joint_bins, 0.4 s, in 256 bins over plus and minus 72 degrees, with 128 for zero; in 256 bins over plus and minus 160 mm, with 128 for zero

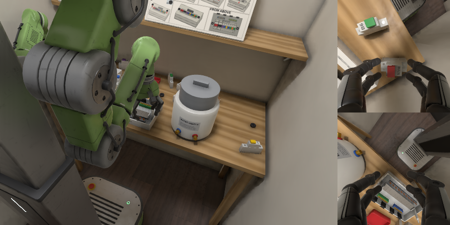R joints -4 -53 43 122 121 147 -10, 251 -186 919, 0 0 -100, -70 71 0, 58, tips 19 -37 147, 18 37 146, -18 37 147, -18 -37 146. L joints 31 -27 48 86 128 137 60, 353 367 871, -1 0 -100, -80 60 1, 57, tips 18 37 146, 18 -36 147, -18 -37 147, -18 37 146. Torso joints 775. Base. Camera -254 -425 1442, 70 20 -68, 35 -93 8

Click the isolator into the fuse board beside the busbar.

128 128 128 128 128 128 128 116 128 128 128 128 128 128 128 128 128 128 128 128 129 131 118 128 137 116 135 117 128 128 128 128 128 128 128 128 128 128 128 128 128 128 128 128
